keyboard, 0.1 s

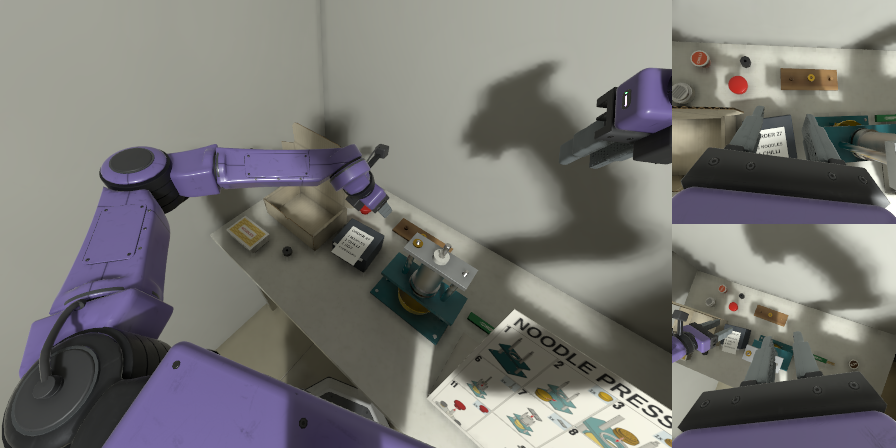R 336 208 283, 11 86 49, 98 0 -22, 28. L 110 488 446, 44 84 32, 60 -1 -80, 55. Base. Camera 693, 0 79 62, 100 0 0

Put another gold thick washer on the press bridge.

L> d18 f13 w2 e1 x2
